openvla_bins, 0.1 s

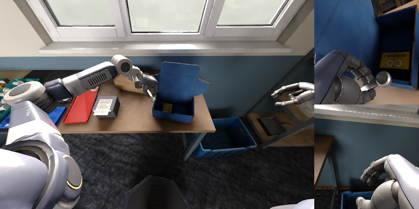R 519 -21 485, -44 37 82, 34 -77 53, 29, tips 14 25 124, 24 69 126, 6 69 125, -10 40 66, -22 39 59. L -34 -56 636, 0 64 77, -89 35 -29, 11, tips 15 -33 124, 23 -59 125, 6 -59 125, -10 -43 56, -22 -42 51. Base. Head 10 50. Camera 576, 0 -64 -77

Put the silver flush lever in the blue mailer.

128 128 128 128 128 128 78 128 128 128 128 128 128 128 128 128 128 128 128 128 128 128 147 131 127 128 141 143 0 128 128 128 128 128 128 128 128 128 128 128 128 128 128 128 128 128 128 128 128
